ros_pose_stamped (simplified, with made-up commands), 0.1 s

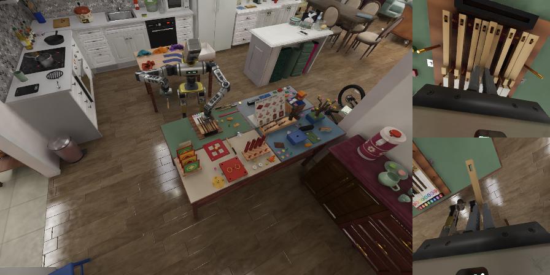R 350 -270 282, 0 0 -100, 0 -100 0, 8. L 512 96 67, 1 0 -100, 26 -97 0, 9. Base. Camera 1677 -149 1407, -59 12 -80, 17 99 3
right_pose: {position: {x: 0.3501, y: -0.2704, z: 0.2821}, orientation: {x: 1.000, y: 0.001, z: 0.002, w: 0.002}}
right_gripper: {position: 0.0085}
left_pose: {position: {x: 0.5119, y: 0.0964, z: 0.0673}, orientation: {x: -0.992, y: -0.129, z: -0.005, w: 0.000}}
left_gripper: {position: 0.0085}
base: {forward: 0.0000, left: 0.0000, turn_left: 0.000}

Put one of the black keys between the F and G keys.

right_pose: {position: {x: 0.3501, y: -0.2704, z: 0.2822}, orientation: {x: 1.000, y: 0.002, z: 0.002, w: 0.001}}
right_gripper: {position: 0.0000}
left_pose: {position: {x: 0.5119, y: 0.0964, z: 0.0633}, orientation: {x: -0.992, y: -0.129, z: -0.005, w: 0.000}}
left_gripper: {position: 0.0000}
